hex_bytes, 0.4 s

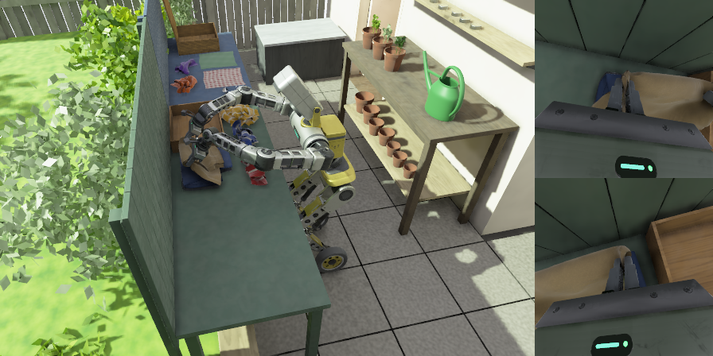R -461 1168 1635, -62 79 -2, -14 -8 99, 5. L -415 1167 1440, -62 79 0, -13 -11 98, 8. Base. Camera 2112, -2 66 75, 100 3 0

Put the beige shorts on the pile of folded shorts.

8207FC8358027F57FBF6781F7FC83B800800800F57800800800
